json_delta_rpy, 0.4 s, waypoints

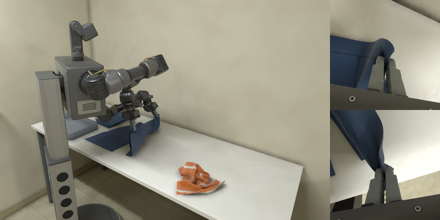R 321 -106 200, 10 -18 -98, 41 -89 21, 5. L 633 143 136, 51 -13 -85, 34 -88 34, 6. Base. Camera -241 -1332 850, 51 78 -36, 85 -53 4

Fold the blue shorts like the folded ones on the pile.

{"right": {"position": {"x": -1.4, "y": -4.8, "z": -0.2}, "rotation": {"roll": 0.1, "pitch": 0.0, "yaw": -0.7}, "grip": 0.06}, "left": {"position": {"x": 2.2, "y": -9.5, "z": 0.0}, "rotation": {"roll": 0.0, "pitch": 0.0, "yaw": -0.9}}}
